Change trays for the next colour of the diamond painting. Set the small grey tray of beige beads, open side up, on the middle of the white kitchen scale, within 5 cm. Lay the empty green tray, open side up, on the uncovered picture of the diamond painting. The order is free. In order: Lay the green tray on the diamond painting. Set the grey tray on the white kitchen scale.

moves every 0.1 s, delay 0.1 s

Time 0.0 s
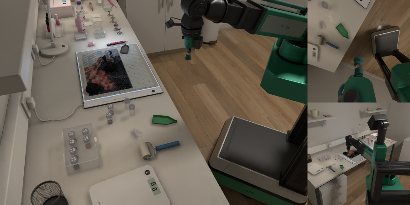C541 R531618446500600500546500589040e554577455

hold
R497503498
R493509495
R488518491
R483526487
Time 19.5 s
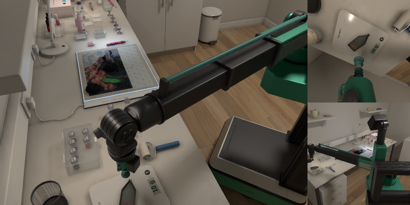C541 R480649346500600500546500589040e500602362

done
